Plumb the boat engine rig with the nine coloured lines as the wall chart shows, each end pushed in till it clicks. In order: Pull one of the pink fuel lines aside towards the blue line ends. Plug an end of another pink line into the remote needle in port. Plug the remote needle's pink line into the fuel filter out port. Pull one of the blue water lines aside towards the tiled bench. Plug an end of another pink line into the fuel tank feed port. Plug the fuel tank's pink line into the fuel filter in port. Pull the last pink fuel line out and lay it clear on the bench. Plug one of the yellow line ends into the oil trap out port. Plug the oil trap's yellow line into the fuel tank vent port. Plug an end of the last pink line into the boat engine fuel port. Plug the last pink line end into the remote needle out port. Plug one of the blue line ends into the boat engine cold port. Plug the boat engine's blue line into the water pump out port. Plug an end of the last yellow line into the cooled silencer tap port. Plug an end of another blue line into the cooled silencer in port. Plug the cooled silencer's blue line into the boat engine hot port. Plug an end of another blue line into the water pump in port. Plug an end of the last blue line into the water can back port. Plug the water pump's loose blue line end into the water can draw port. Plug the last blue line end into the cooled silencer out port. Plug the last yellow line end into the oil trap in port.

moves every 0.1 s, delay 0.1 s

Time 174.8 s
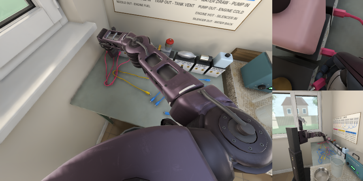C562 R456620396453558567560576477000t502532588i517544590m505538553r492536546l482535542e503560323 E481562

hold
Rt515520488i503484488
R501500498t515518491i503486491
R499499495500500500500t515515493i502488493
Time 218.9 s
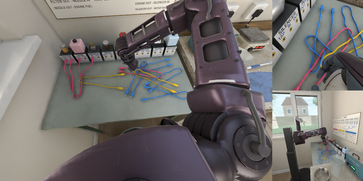C562 R492611355450581529586549512007t514525590i515554591m506536562r492534555l482532550e548530329 E481562

R544499501501468486500e541499490
R545499501502467486500e542502488
R545500500504468486500e545507485
R544501500505468486500e549513481
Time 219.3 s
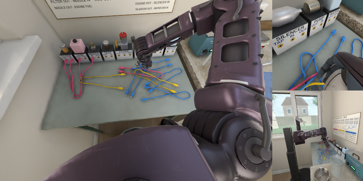C562 R510612355457590510580532552007t514525590i515554591m506536562r492534555l482532550e565530324 E481562

R543504499507468487500e553522476
R543507499508469488500e556527470
R541510499508471490500e550528467
R538512499508474491500e545528464
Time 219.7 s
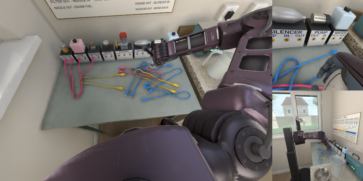C562 R528615355470595504554514583007t514525590i515554591m506536562r492534555l482532550e585540313 E481562

R536513499509475492500e541525461
R533512499509477493500
R522507498506485496500
hold
